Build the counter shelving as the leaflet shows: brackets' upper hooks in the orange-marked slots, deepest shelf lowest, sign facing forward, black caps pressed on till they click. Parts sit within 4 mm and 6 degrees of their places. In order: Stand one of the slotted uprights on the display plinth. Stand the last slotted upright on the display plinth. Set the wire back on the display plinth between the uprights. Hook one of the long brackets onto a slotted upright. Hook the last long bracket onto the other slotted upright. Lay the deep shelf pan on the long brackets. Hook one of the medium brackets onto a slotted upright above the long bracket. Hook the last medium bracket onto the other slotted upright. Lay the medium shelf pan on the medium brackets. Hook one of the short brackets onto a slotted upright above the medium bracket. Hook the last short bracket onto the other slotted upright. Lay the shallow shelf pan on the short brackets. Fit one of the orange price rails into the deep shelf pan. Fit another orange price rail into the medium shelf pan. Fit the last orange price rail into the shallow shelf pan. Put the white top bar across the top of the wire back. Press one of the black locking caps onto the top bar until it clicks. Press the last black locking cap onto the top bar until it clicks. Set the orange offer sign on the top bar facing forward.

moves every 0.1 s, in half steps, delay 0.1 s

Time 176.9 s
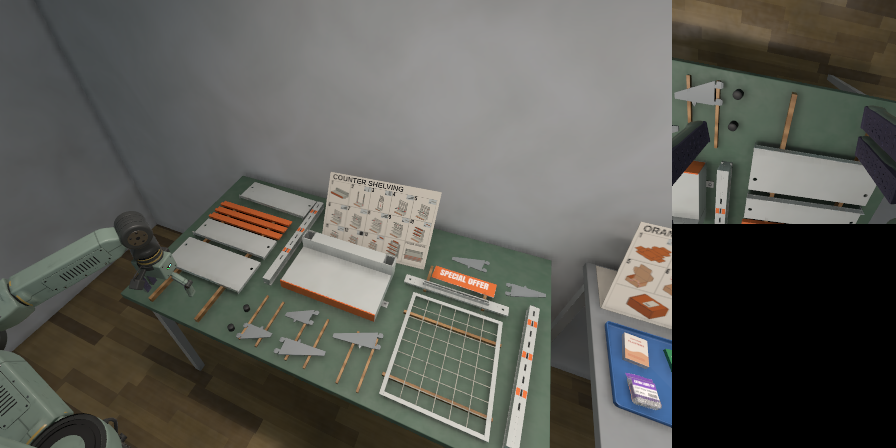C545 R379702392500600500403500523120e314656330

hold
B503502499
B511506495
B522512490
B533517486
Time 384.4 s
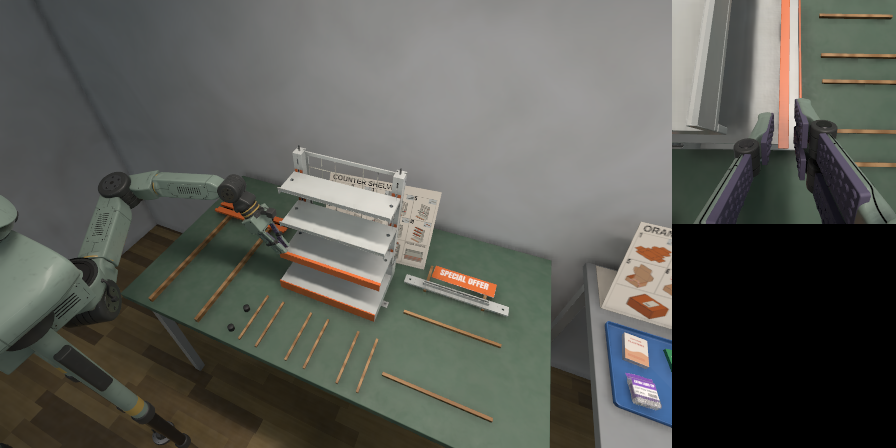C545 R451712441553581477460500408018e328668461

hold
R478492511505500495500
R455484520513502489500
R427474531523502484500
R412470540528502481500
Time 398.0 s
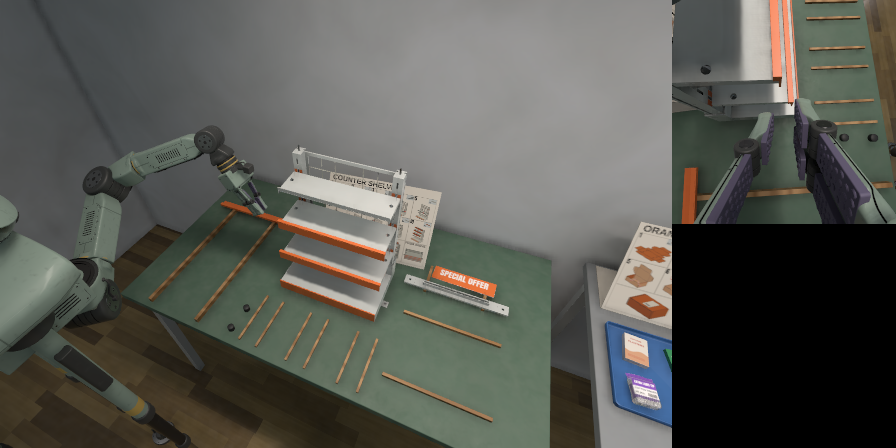C545 R429680456546585473452498412018e317660457

R386482566518510511500
R406482575529504508500e447476475
R429486584542500508500
R457506592556494501500
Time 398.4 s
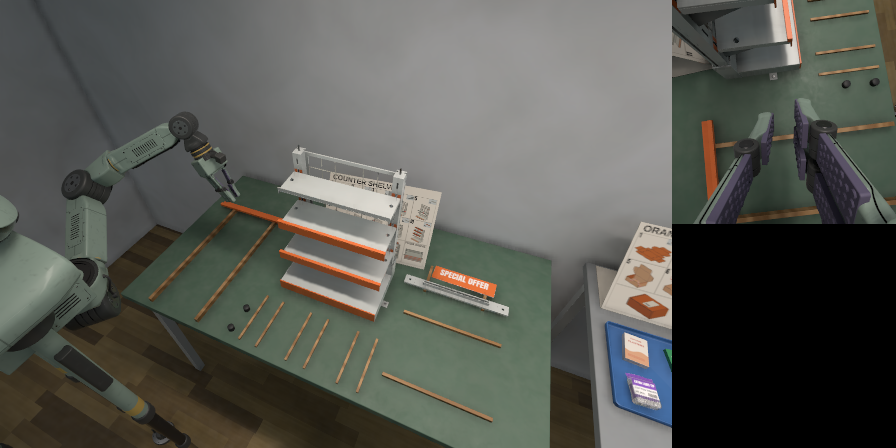C545 R408676471539591486448509415018e305657452

R485532591563492491500
R492564593563492482500
R488586586557496476500
R482598578551498473500
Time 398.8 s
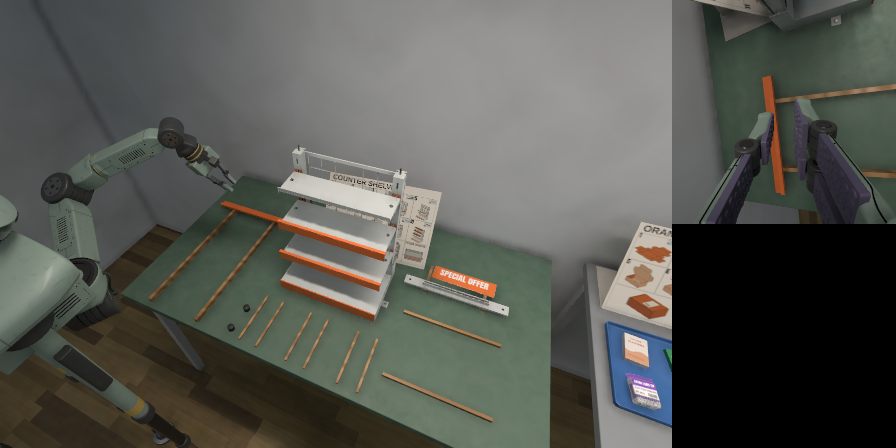C545 R404685490546585525454547425018e292664448

R477604573548500470500
R477604566544502471500
R478608564542502470500
R479610561540502470500
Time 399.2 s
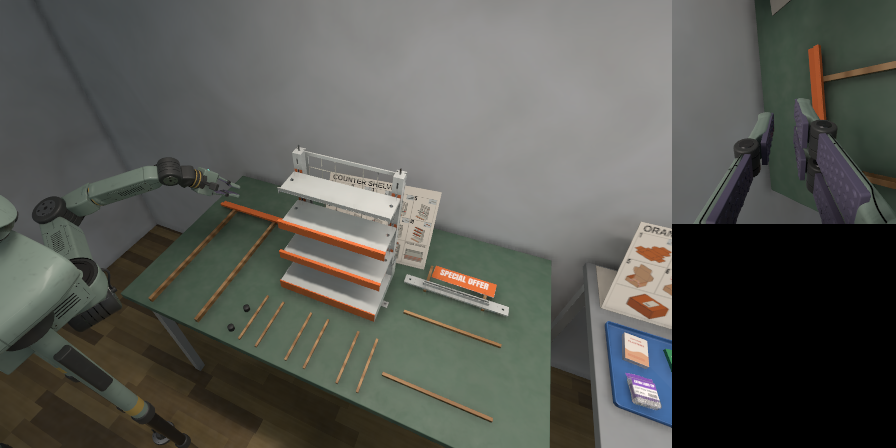C545 R399707505561562550467577446018e277688442

R478604554537504471500
R481592546532504476500
R482580541527502478500
R487564532521502483500
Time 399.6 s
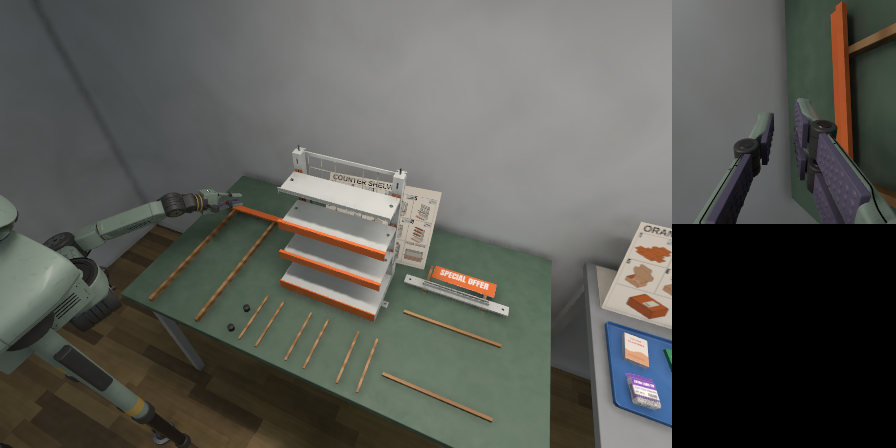C545 R395727517571536560482593467018e273717433

R489554524516502488500
R494530513510500493500
R496512505
hold
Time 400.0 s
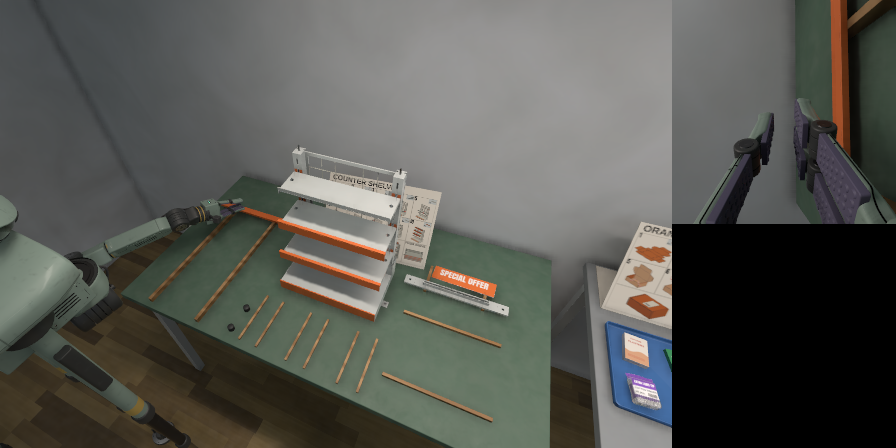C545 R393736521574523563489597477018e274727429

hold
R504522501
R505548504
R509572505
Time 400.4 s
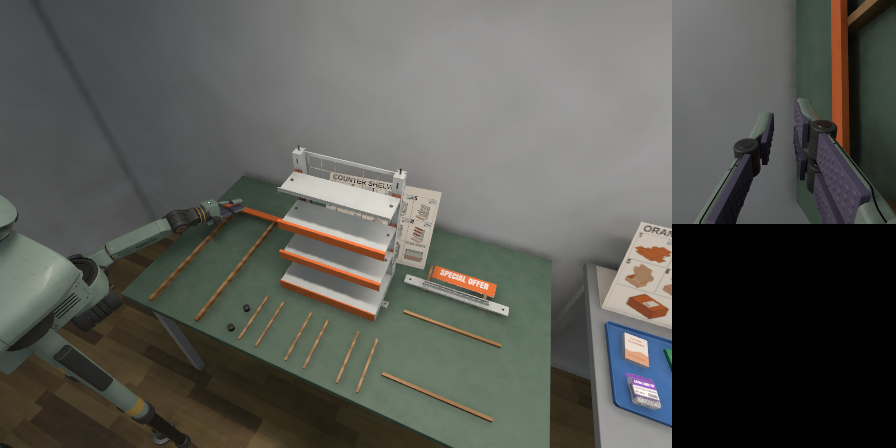C545 R393739521574523563489597477018e275729428

R510580507498500499500
R514572510
R517554513
R520530516
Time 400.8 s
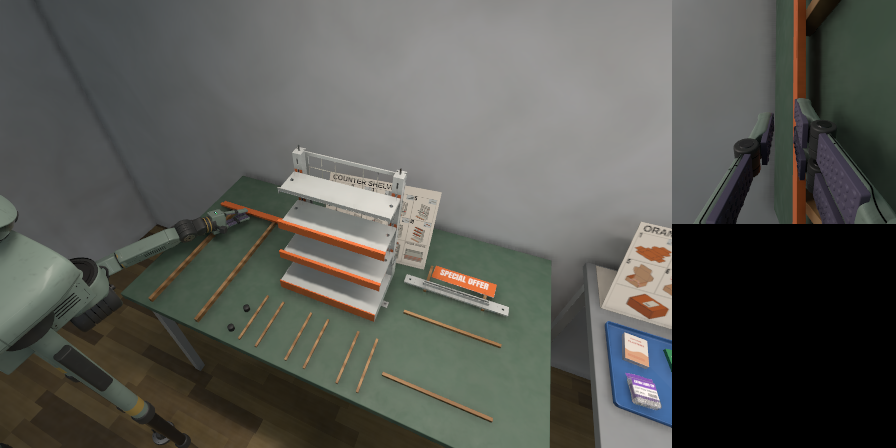C545 R395754523574524563490596476018e280737428

R522514519
R522506519
R520506516
R514504510
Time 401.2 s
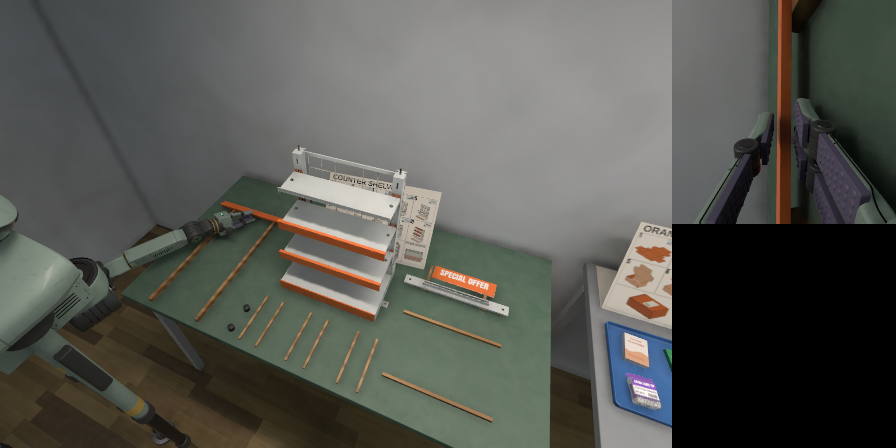C545 R400757527574524562490596476018e285738431

hold
hold
R500500500500500500482
hold
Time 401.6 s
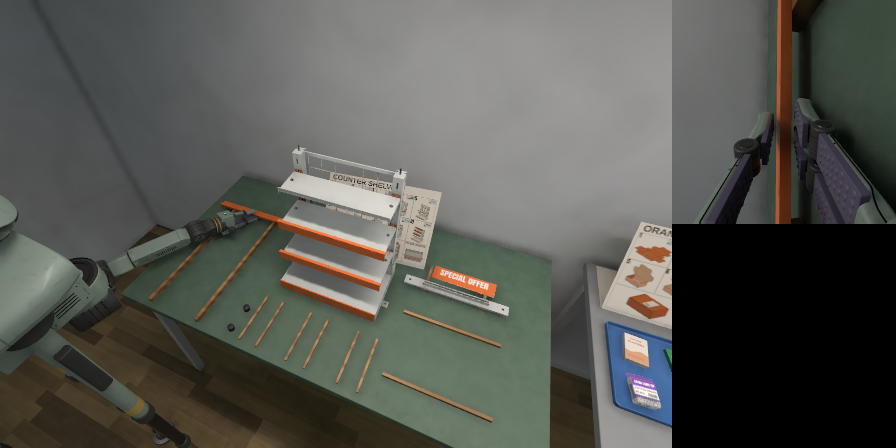C545 R401757528574524563490596476018e286738432

hold
hold
hold
hold
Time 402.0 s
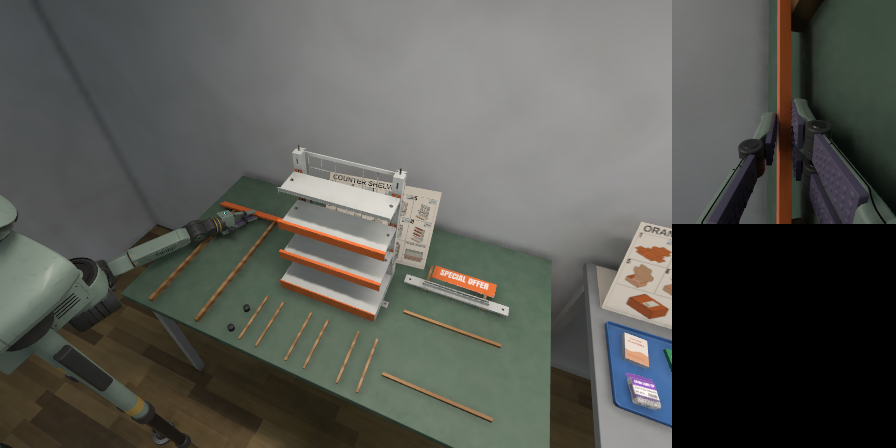C545 R401756528574523563489597477011e286738432

hold
hold
R500506500
R498494499
R498478499
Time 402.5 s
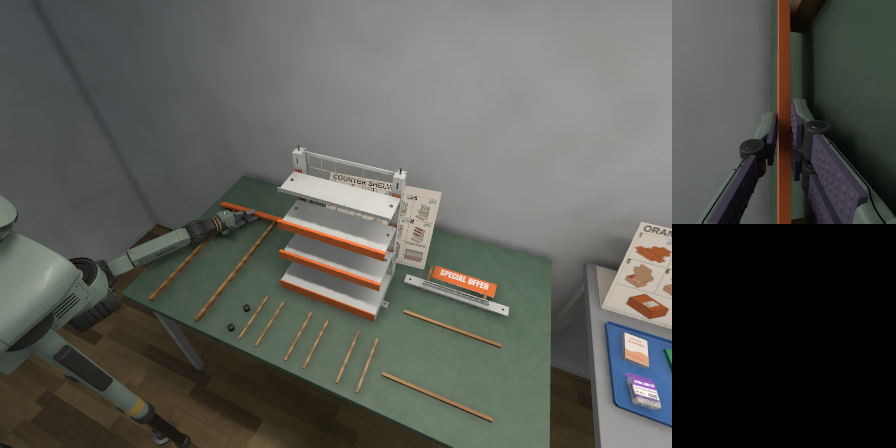C545 R401756528575523563490597477010e286738432

R500460500
R500450500
R500454500
R500466500
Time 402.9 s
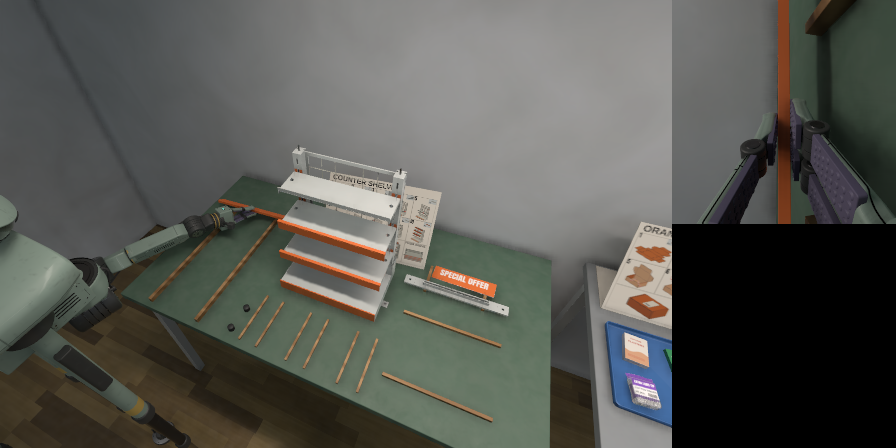C545 R401748527574524563489596476010e284734434

R502482501
hold
hold
hold
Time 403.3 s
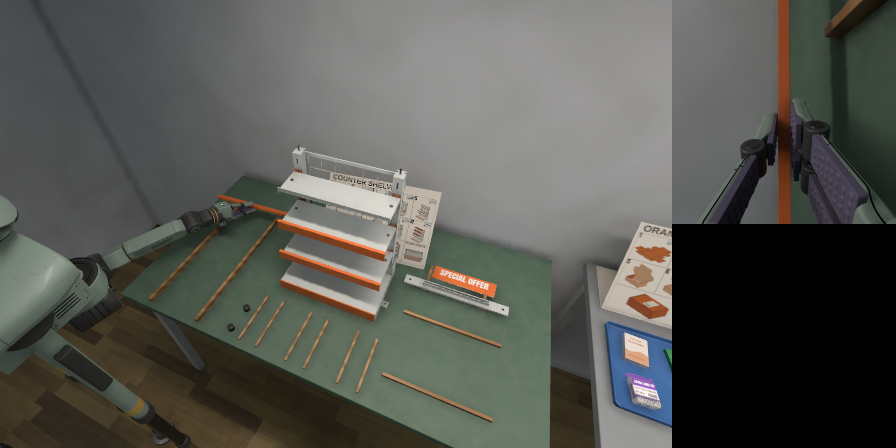C545 R401745528574524562489596476010e284733434

R502486478498504501500e485478502
R505470452491506504500e475466501
R507456429486508504500e469456500
R513450416484510506500e468448501
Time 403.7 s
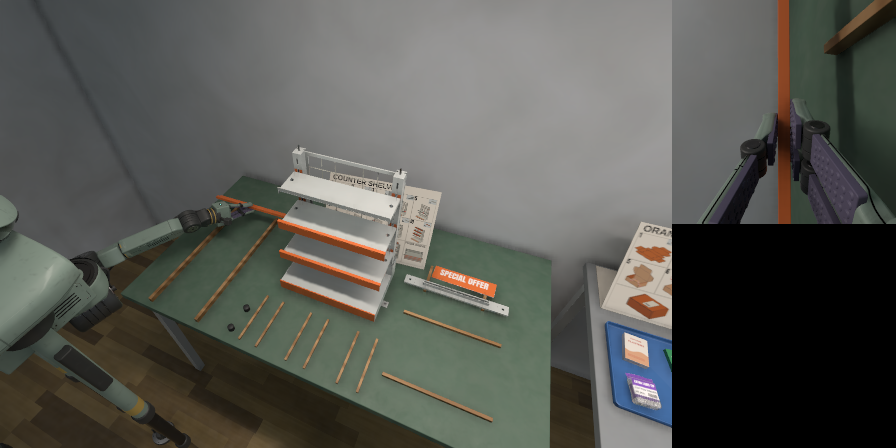C545 R402740519576528559487595471009e280727434

R516442405483510508500e469436506
R519438397481512509500e476432510
R522434392479512509500e482428514
R525434391479512509500
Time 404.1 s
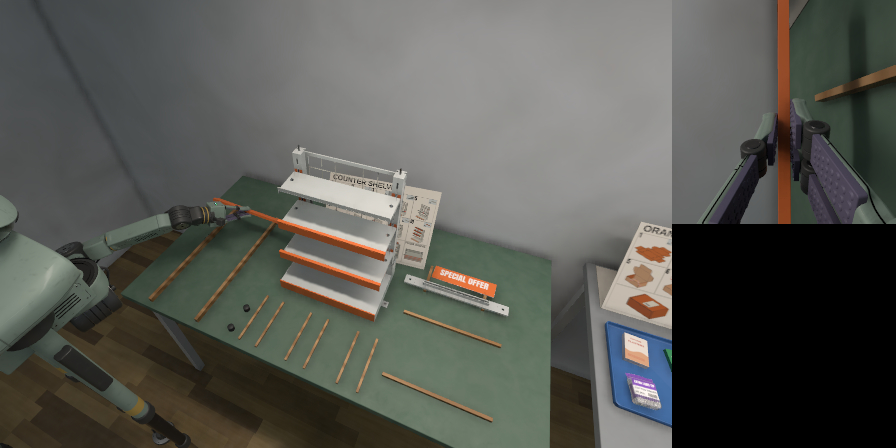C545 R405727498578540549479589460010e275715435

R529432390481512509500
R530434392481512509500
R535434391481512509500
R536434394483512510500
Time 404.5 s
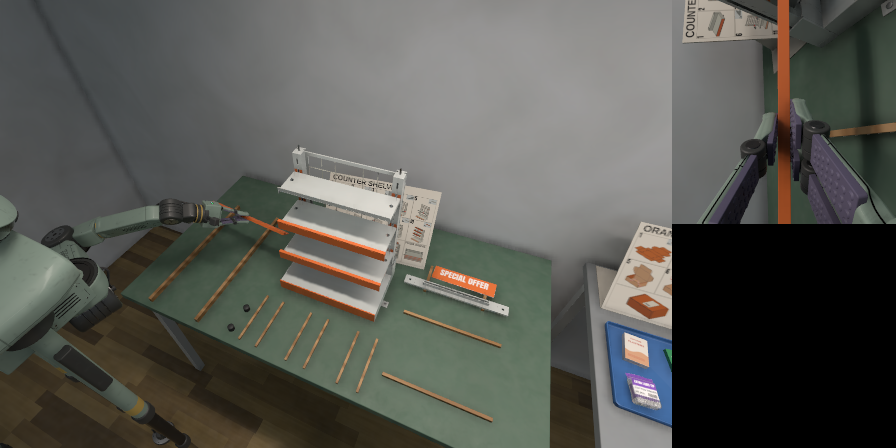C545 R411713476578551537470582450010e276700441

R540434395483510510500
R544434396483510510500
R552434398484510512500
R555434399486510513500
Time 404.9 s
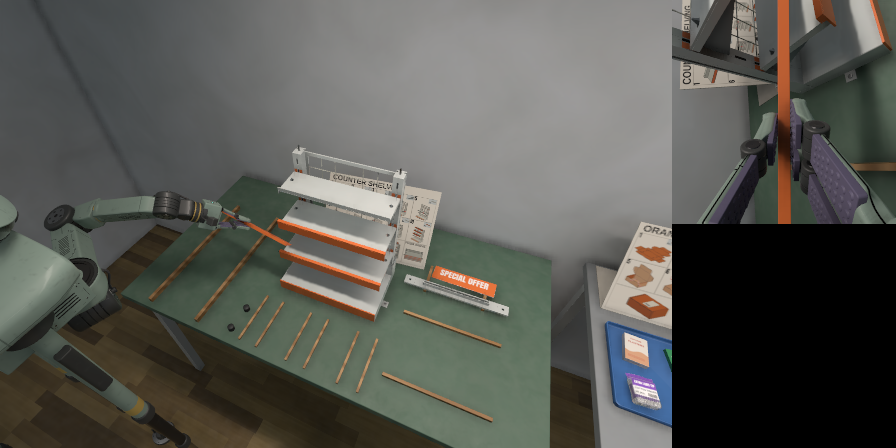C545 R420700454575561525460573444010e286683449

R561436403487508511500
R563438408489506511500
R572438412489506511500
R579436418486504513500
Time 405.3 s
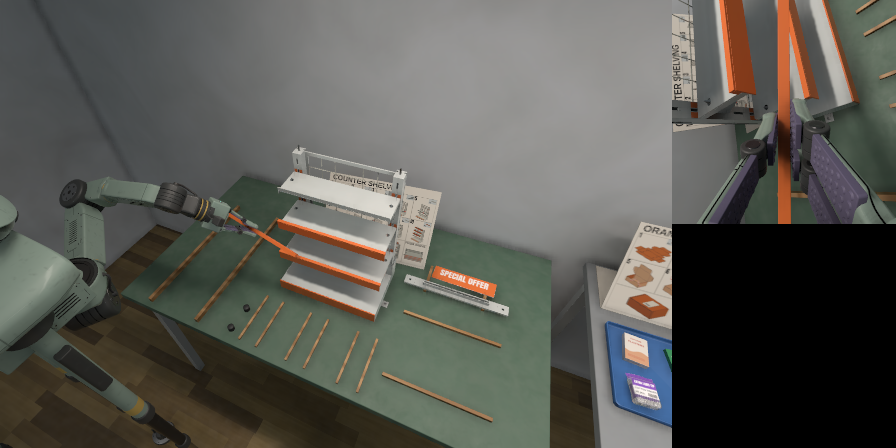C545 R434686435570569516451563440010e308664456

R585436433482502514500e636442511
R591434443479498517500e656474513
R597438459474494518500e663490504
R603438473470490519500e667498491
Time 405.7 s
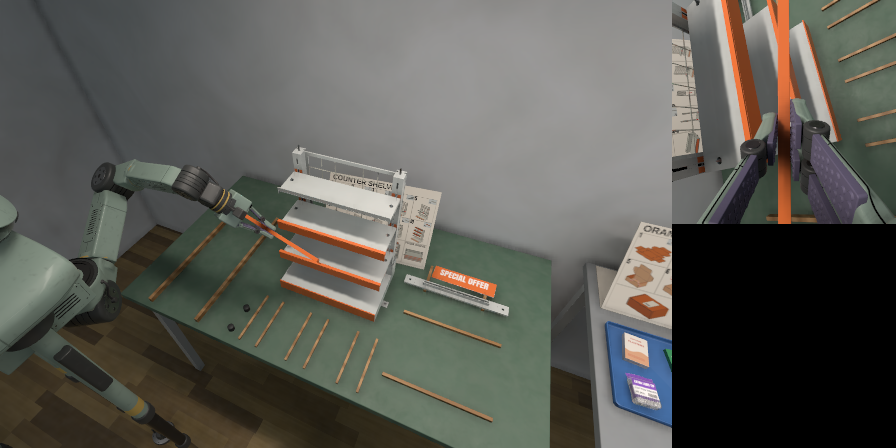C545 R453673422561579505445546430010e340655457

R605440490467484520500e653490473
R607442503465482521500e649490457
R599448517467480520500e633494448
R592454528468480518500
